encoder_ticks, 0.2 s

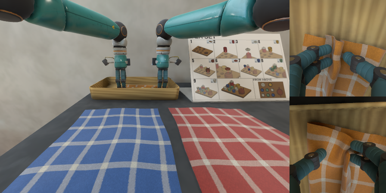R joints 101 27 -59 46 73 -89 -142, 663 -79 833, 6 1 -100, -100 -1 -6, 37, tips 0 -27 146, 12 28 147, -12 26 147. L joints 104 28 -68 39 -98 88 33, 667 110 831, 0 0 -100, 100 1 0, 16, tips 0 17 145, 12 -17 146, -12 -16 146. Torso joints 409. Base. Head 0 23. Camera 192 0 974, 92 0 -39, 0 -100 0
3198,2358,1373,2574,2874,1030,432,37,0,-27,146,12,28,147,-12,26,147,3234,2371,1277,2491,935,3050,2421,16,0,17,145,12,-17,146,-12,-16,146,409,0,0,2048,2048,2308

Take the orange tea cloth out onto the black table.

3205,2362,1376,2578,2876,1020,434,36,0,-27,146,12,27,147,-12,25,147,3242,2377,1280,2497,938,3061,2424,34,0,27,145,12,-26,146,-12,-26,146,409,0,0,2048,2048,2309
